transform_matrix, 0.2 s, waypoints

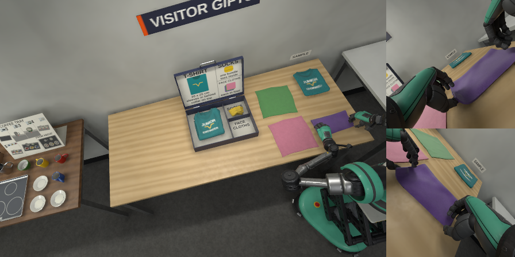R 457 -95 845, 2 0 -100, 96 28 2, 26, tips 15 26 124, 21 67 125, 4 67 125, -12 68 121, -28 70 109. L 473 111 839, 52 -13 -84, -82 18 -54, 26, tips 15 -26 124, 21 -67 126, 4 -67 125, -13 -67 122, -27 -69 109. Base. Camera -54 878 2270, 48 4 -87, -21 -96 -16
right matrix: -0.277 0.961 0.022 0.457 0.961 0.277 -0.004 -0.095 -0.010 0.020 -1.000 0.845; gripper: 0.026; thumb: 0.015 0.026 0.124; index: 0.021 0.067 0.125; middle: 0.004 0.067 0.125; ring: -0.012 0.068 0.121; little: -0.028 0.070 0.109
left matrix: -0.221 -0.823 0.523 0.473 -0.975 0.181 -0.127 0.111 0.010 -0.538 -0.843 0.839; gripper: 0.026; thumb: 0.015 -0.026 0.124; index: 0.021 -0.067 0.126; middle: 0.004 -0.067 0.125; ring: -0.013 -0.067 0.122; little: -0.027 -0.069 0.109
base: 0.000 0.000 0.000

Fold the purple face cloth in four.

right matrix: -0.234 0.971 0.041 0.455 0.972 0.235 -0.005 -0.093 -0.015 0.039 -0.999 0.842; thumb: 0.015 0.027 0.124; ring: -0.013 0.068 0.121
left matrix: -0.222 -0.823 0.523 0.473 -0.975 0.182 -0.127 0.110 0.010 -0.538 -0.843 0.839; gripper: 0.027; little: -0.028 -0.069 0.110
